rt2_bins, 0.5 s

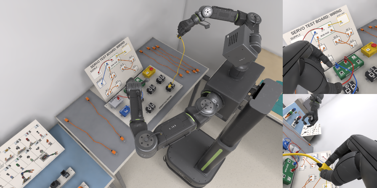R 473 -179 1198, 31 36 -88, 18 89 42, 2, tips 13 28 104, 13 47 106, 6 38 53, -8 35 47, -18 35 43. L 475 224 1088, -7 -42 -90, -99 17 0, 22, tips 12 -15 104, 13 -63 106, 6 -37 62, -9 -34 55, -18 -33 50. Base. Camera -21 725 2067, 37 -40 -84, -75 -66 -2

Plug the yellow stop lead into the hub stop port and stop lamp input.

0 143 150 189 147 117 137 254 128 128 128 128 128 128 128 128 128 128 128 128 128 128 128 137 37 105 128 129 136 185 128 128 128 128 128 128 128 128 128 128 128 128 128 128 128 128 128 128
